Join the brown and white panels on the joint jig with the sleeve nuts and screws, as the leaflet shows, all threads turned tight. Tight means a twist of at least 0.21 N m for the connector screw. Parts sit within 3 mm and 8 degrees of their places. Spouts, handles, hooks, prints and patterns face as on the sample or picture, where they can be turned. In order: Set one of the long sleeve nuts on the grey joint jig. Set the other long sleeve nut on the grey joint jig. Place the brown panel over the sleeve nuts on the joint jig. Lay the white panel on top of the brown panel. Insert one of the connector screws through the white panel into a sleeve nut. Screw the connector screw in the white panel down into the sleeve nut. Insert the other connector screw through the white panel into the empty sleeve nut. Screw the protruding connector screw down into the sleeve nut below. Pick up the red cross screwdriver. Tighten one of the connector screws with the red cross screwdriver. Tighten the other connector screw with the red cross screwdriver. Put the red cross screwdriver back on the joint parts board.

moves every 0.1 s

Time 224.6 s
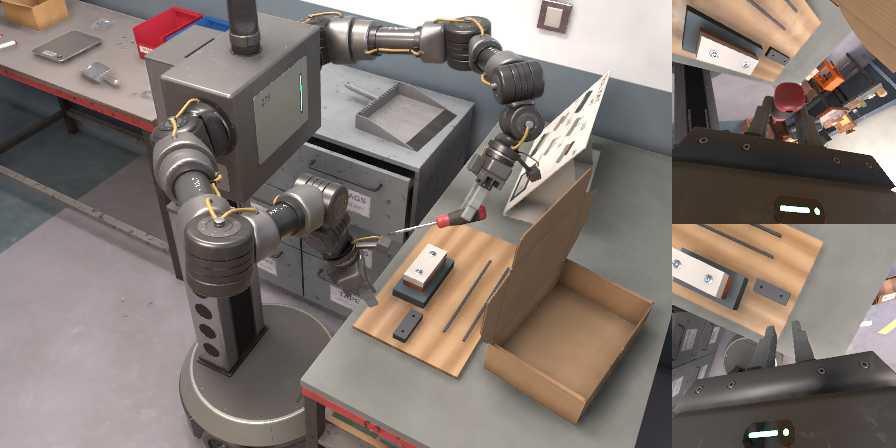C542 R514746468542591502507499400022e453666418 L561718499452578460504456410032e569665586

L503505500520467518500
L505511502510481509500
L511524505504488505500
L518535506503488504500
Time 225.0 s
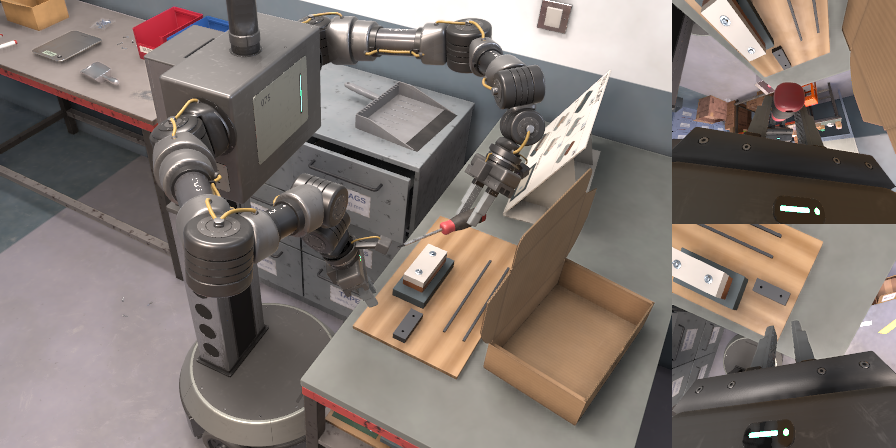C542 R514746468542590502507499400022e453666418 L562722499453578458540477411032e571668587

L523545508504485506500
L526549509504483506500
L526552510504482506500
L525550509504482505500
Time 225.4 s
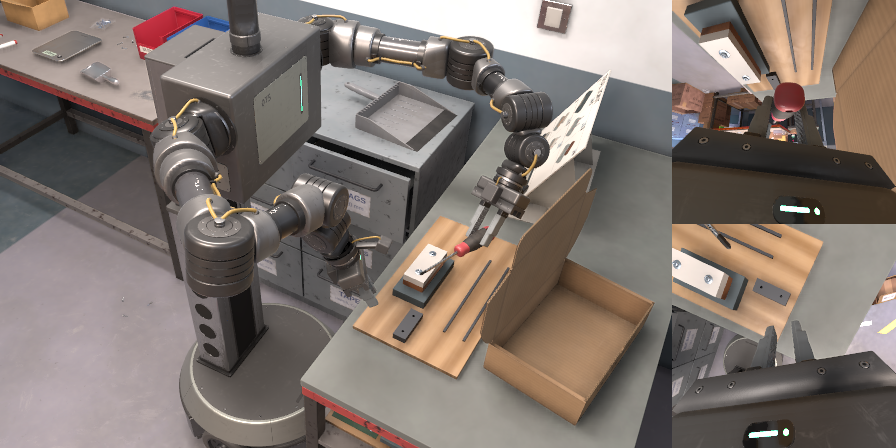C542 R514746468542591502507499400022e453666418 L572741503456576453559485421032e573681591

L525552510504482506500
L525552508504483506500
L521551508504483505500
L516545504504485504500
